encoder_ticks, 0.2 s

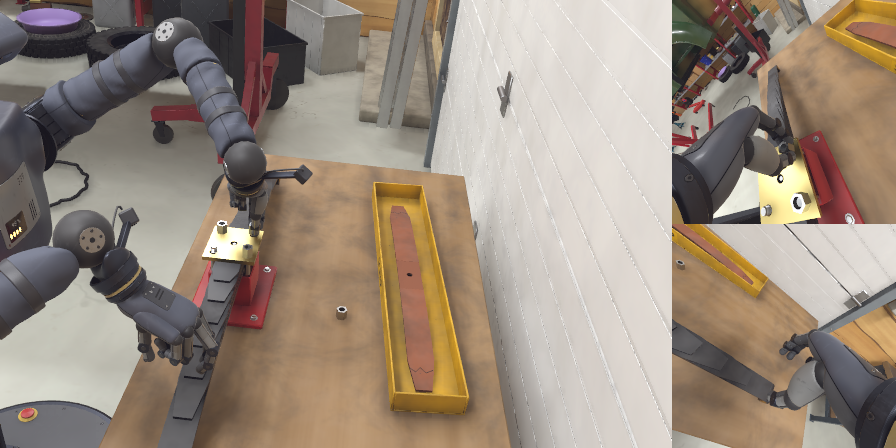R joints 96 70 -73 121 -105 85 -129, 493 -287 200, 0 0 -100, 100 0 0, 61, tips 15 9 125, 24 85 126, 6 85 126, -10 40 66, -22 39 60. L joints 127 10 -131 88 115 -98 154, 520 150 150, 0 0 -100, 13 -99 0, 11, tips 16 -33 124, 23 -57 125, 6 -60 125, -10 -43 56, -22 -42 51. Torso joints 595. Base. Camera 731 -982 892, -4 85 -53, 99 10 8
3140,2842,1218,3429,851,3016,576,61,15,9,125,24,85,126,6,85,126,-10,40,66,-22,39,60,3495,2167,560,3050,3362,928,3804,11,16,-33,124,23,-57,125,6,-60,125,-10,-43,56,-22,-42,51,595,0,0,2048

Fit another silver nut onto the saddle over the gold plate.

3141,2841,1218,3429,851,3017,577,61,15,9,125,24,85,126,6,85,126,-10,40,66,-21,39,59,3510,2242,611,3198,3178,1003,3625,0,15,-50,118,22,-51,123,6,-50,121,-11,-43,55,-22,-42,50,594,0,0,2048
